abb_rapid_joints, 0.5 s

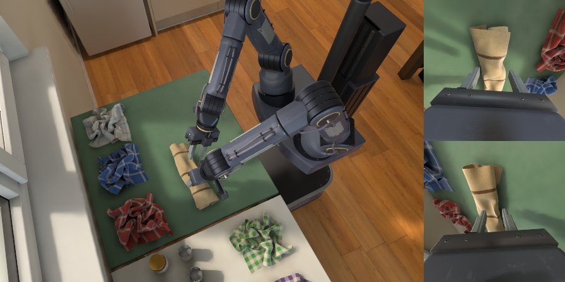R joints -32 36 -5 103 -37 23 -35, 518 13 861, 45 22 -86, -89 4 -45, 35. L joints -29 36 -27 92 13 43 -97, 549 113 865, 23 -24 -94, 97 -3 25, 66. Torso joints 405. Base. Camera 651 490 1867, -19 -44 -88, -90 44 -3
T_ROB_R: MoveAbsJ [-31.9,36.1,-5.2,103.4,-37.3,23.2,-35.3], vmax, fine, tool0;
T_ROB_R: g_MoveTo 35.1;
T_ROB_L: MoveAbsJ [-28.6,36.1,-27.4,92.1,12.7,42.5,-96.9], vmax, fine, tool0;
T_ROB_L: g_MoveTo 65.8;
Set_torso [405.2];
Set_base [0.0,0.0,0.0];

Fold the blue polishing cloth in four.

T_ROB_R: MoveAbsJ [-19.5,34.1,7.4,93.4,-24.5,42.9,-51.2], vmax, fine, tool0;
T_ROB_R: g_MoveTo 40.1;
T_ROB_L: MoveAbsJ [-29.8,34.0,-29.7,88.4,12.2,50.8,-96.3], vmax, fine, tool0;
